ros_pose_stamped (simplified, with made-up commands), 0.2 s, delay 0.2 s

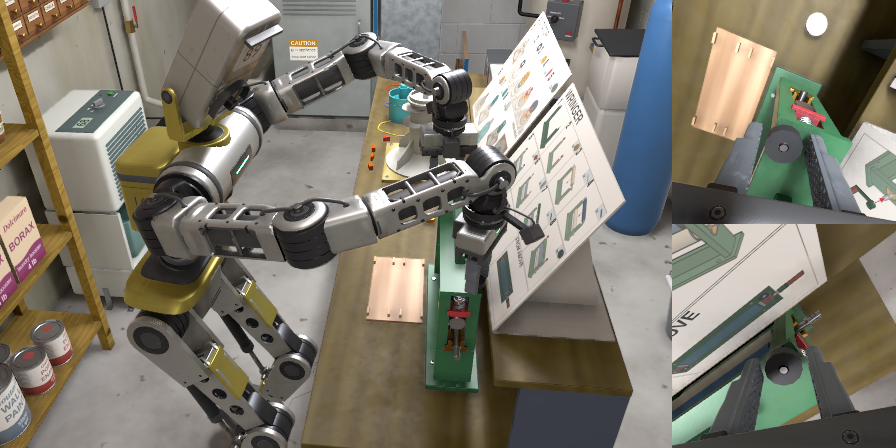R 585 -189 257, 0 0 -100, -33 -94 0, 38. L 510 127 255, 0 0 -100, 97 23 0, 38. Base. Camera 551 -1046 949, -19 80 -57, 98 21 -3
right_pose: {position: {x: 0.5852, y: -0.1893, z: 0.2571}, orientation: {x: 0.986, y: -0.169, z: -0.001, w: 0.000}}
right_gripper: {position: 0.0380}
left_pose: {position: {x: 0.5095, y: 0.1269, z: 0.2548}, orientation: {x: 0.620, y: 0.785, z: 0.001, w: 0.001}}
left_gripper: {position: 0.0382}
base: {forward: 0.0000, left: 0.0000, turn_left: 0.000}

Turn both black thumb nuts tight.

right_pose: {position: {x: 0.5859, y: -0.1889, z: 0.2573}, orientation: {x: 0.980, y: -0.199, z: -0.001, w: 0.000}}
right_gripper: {position: 0.0240}
left_pose: {position: {x: 0.5092, y: 0.1269, z: 0.2550}, orientation: {x: 0.643, y: 0.766, z: 0.001, w: 0.001}}
left_gripper: {position: 0.0242}
